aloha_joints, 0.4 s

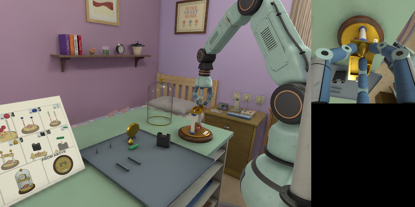R joints 27 25 102 3 49 159, 439 -224 1025, 0 0 -100, -99 14 0, 25, tips 0 -21 147, 18 10 146, -18 9 146. Torso joints 316. Base. Camera -68 681 1298, 66 -70 -27, -72 -69 3
[0.471, 0.436, 1.780, 0.045, 0.856, 2.783, 0.18, 0.000, -0.021, 0.147, 0.018, 0.010, 0.146, -0.018, 0.009, 0.146, 0.316, 0.000, 0.000, 0.000]

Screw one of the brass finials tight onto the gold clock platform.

[0.471, 0.431, 1.780, 0.045, 0.860, 1.902, 0.19, 0.000, -0.021, 0.146, 0.019, 0.011, 0.147, -0.019, 0.010, 0.147, 0.316, 0.000, 0.000, 0.000]
